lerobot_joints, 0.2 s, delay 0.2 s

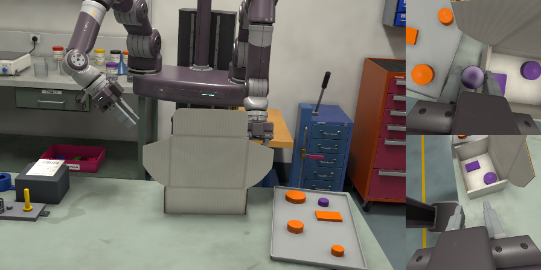R joints 8 41 9 94 -130 -62 41, 471 -91 221, -10 69 -71, 99 13 -1, 36. L joints 11 32 18 124 4 -21 -2, 443 270 125, 43 11 -89, 23 -97 -1, 41. Torso joints 808. Base. Camera 1712 343 657, -93 -17 -34, -20 98 5
{"right_j1.pos": 7.6, "right_j2.pos": 40.7, "right_j3.pos": 8.7, "right_j4.pos": 94.2, "right_j5.pos": -130.4, "right_j6.pos": -62.4, "right_j7.pos": 40.9, "right_grip.pos": 38, "left_j1.pos": 11.1, "left_j2.pos": 32.3, "left_j3.pos": 17.8, "left_j4.pos": 124.1, "left_j5.pos": 4.1, "left_j6.pos": -20.8, "left_j7.pos": -2.4, "left_grip.pos": 44, "t1.pos": 808.3, "forward.pos": 0.0, "left.pos": 0.0, "turn_left.pos": 0.0}

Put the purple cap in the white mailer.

{"right_j1.pos": 7.6, "right_j2.pos": 40.7, "right_j3.pos": 8.7, "right_j4.pos": 94.3, "right_j5.pos": -130.4, "right_j6.pos": -62.4, "right_j7.pos": 40.8, "right_grip.pos": 38, "left_j1.pos": -8.3, "left_j2.pos": 35.0, "left_j3.pos": 11.7, "left_j4.pos": 123.5, "left_j5.pos": 37.5, "left_j6.pos": -16.2, "left_j7.pos": -16.0, "left_grip.pos": 39, "t1.pos": 808.3, "forward.pos": -0.2, "left.pos": 0.0, "turn_left.pos": 0.0}
